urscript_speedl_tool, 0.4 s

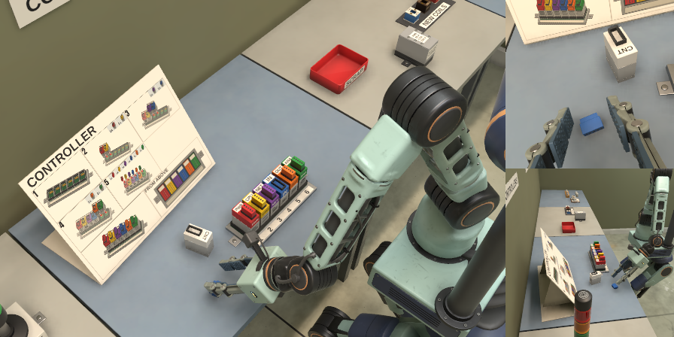R -61 1102 578, -60 71 35, 50 0 87, 48. Base. Camera 1167, 0 79 62, 100 0 0

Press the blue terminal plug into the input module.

speedl(in_tool([-0.013, -0.017, 0.002, 0.05, 0.02, -0.04]), a=5)
rq_move(167)
set_base([0.000, 0.000, 0.000])
